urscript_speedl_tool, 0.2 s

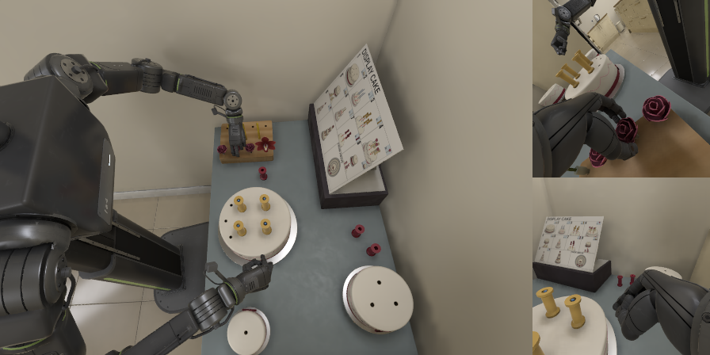R -67 747 132, 9 74 66, 99 -15 2, 0, tips 18 37 68, 15 41 105, 5 37 62, -8 34 56, -19 32 50. L -187 875 593, -3 100 0, -6 0 100, 41, tips 13 -12 105, 20 -66 105, 5 -66 105, -8 -34 55, -18 -33 50. Base. Camera 953, -6 89 46, 100 7 0

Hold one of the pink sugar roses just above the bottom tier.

speedl(in_tool([-0.099, -0.136, -0.024, -0.20, -0.30, -0.41]), a=5) # right
rq_move(255) # right
set_thumb([0.000, 0.000, 0.000]) # right
set_index([0.000, 0.000, 0.000]) # right
set_middle([0.000, 0.000, 0.000]) # right
set_ring([0.000, 0.000, 0.000]) # right
set_little([0.000, 0.000, 0.000]) # right
speedl(in_tool([0.000, 0.000, 0.000, 0.00, 0.00, 0.00]), a=5) # left
rq_move(149) # left
set_thumb([0.000, -0.014, 0.000]) # left
set_index([0.000, 0.021, 0.000]) # left
set_middle([0.000, 0.021, 0.000]) # left
set_ring([0.000, 0.000, 0.000]) # left
set_little([0.000, 0.000, 0.000]) # left
set_base([0.000, 0.000, 0.00])
